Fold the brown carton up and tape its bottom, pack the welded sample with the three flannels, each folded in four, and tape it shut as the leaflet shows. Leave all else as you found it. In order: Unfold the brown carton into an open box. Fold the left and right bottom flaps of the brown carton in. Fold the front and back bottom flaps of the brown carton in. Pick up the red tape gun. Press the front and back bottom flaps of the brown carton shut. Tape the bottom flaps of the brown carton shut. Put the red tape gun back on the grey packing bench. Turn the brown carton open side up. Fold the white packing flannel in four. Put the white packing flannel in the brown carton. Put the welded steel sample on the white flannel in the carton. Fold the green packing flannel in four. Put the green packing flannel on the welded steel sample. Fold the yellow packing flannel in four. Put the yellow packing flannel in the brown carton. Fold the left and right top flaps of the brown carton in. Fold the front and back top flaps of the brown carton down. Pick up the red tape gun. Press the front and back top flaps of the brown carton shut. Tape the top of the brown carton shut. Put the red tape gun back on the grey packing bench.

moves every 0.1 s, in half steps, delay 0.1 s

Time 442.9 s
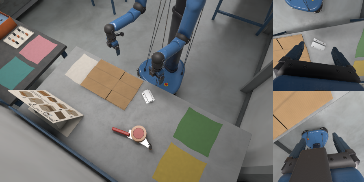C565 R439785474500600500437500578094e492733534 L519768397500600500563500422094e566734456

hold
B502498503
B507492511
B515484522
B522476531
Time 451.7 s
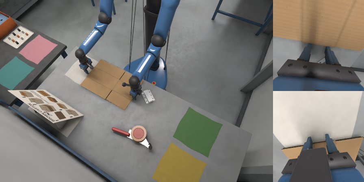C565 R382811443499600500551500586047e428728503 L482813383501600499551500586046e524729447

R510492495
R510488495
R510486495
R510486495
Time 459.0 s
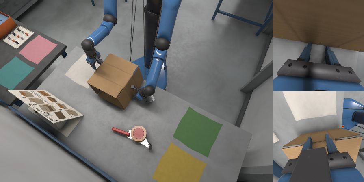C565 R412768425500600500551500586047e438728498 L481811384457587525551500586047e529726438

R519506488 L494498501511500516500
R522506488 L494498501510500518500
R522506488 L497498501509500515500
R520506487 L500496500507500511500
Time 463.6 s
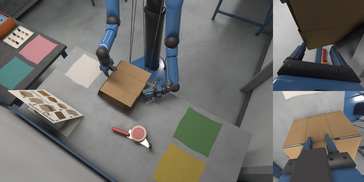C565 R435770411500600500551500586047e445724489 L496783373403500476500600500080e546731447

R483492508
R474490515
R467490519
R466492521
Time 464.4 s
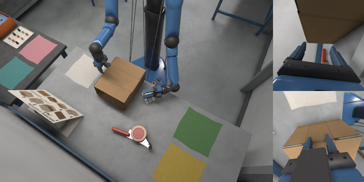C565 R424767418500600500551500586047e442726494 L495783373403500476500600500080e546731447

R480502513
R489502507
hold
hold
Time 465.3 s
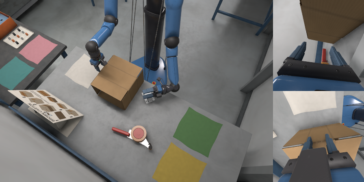C565 R419767421500600500551500586047e440727496 L495783373403500476500600500080e546731447

R468510520
R466514521 L500500500
R466516521
R468520520
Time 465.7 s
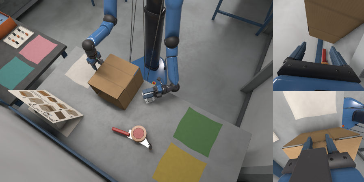C565 R412768425500600500551500586047e438728498 L495783373403500476500600500080e546731447

R471522520
R476520516
R484518511
R490508505
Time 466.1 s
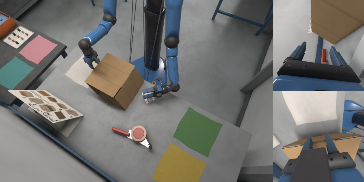C565 R406771429500600500551500586047e437728501 L495783373403500476500600500080e546731447

hold
hold
hold
R496502502
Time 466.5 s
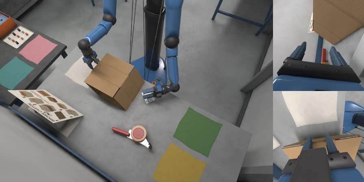C565 R404772430500600500551500586047e436729501 L496783372403500476500600500080e546731447

R492504505
R488508509
R484512511
R480516513
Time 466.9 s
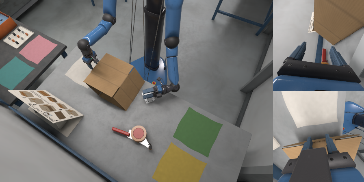C565 R402774431500600500551500586047e436729502 L496783373403500476500600500080e546731447

R477518514
R477520514
R478520512
R478522512
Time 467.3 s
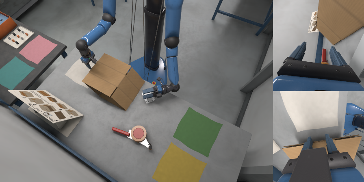C565 R398777434500600500551500586047e435729504 L496783373403500476500600500080e546731447

R481522512
R484520511
R485518509
R489514507
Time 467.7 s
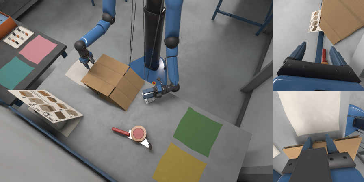C565 R393783436500600500551500586047e434729505 L495783373403500476500600500080e546731447

R492510505
hold
hold
hold
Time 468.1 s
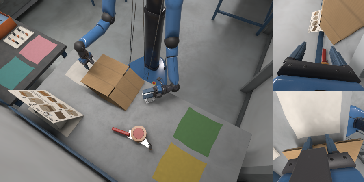C565 R391785438500600500551500586047e434729505 L495783373403500476500600500080e546731447

L488502509
R500496500 L472504518
R500494500 L459504524
R500494500 L451506531
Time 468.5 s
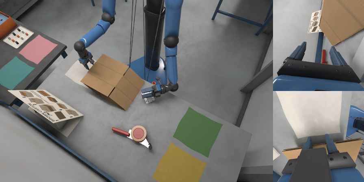C565 R391785437500600500551500586047e434729505 L492784374403500476500600500080e544731450

R503496499 L447508533
R503496499 L448508534
R504496498 L449506532
R504498498 L451508531
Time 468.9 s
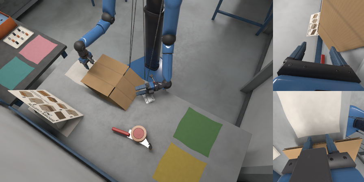C565 R392784437500600500551500586047e434729505 L481785381403501476501600500080e541733457

R504500498 L462512523
R504500498 L474516515
R503496499 L486510508
R503492499 L495500504
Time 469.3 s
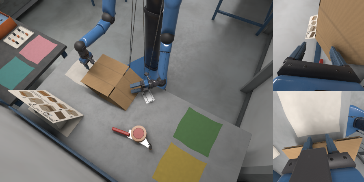C565 R392784437500600500551500586047e434729505 L472788387403500476500600500080e539734459

R504486498 L499494502
R506482499 L498494503
R507480497 L495492504
R508480495 L495492504
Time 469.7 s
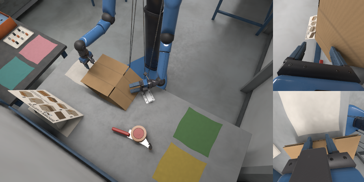C565 R393781436500600500551500586047e434729505 L471787387403501476501600500080e539734460

R508478495 L496492502
R509480494 L496492502
R510480495 L496494502
R510482495 L496494502
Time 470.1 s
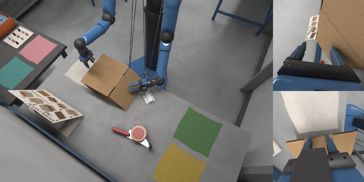C565 R395776435500600500551500586047e434729504 L470786388403501476501600500080e540734462

R511482493500502500500 L496492502
R511484493 L498494503
R511486493 L498494503
R513486494
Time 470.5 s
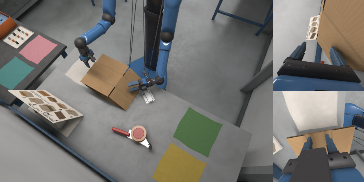C565 R397773434500600500552500586047e435729503 L469784388403501476501600500080e540734464

R514488492 L497496501
R514490492 L497496501
R514490492 L496496502
R514490492
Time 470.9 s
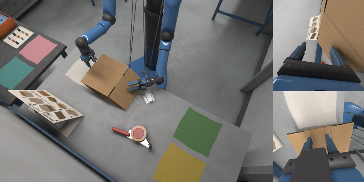C565 R400770432500600500552500586047e435729502 L469784389403500476501600500080e540735465

R514492492 L499496502
R515494491 L499496502
R515494491
R515496491 L497500501
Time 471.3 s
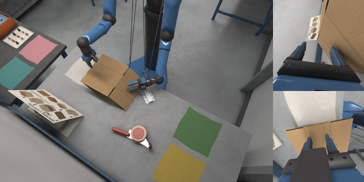C565 R404768430500600500552500586047e436728501 L468783389403500476501600500080e540735466

R512496491 L496500502
R511498493
R509500496
R507500497
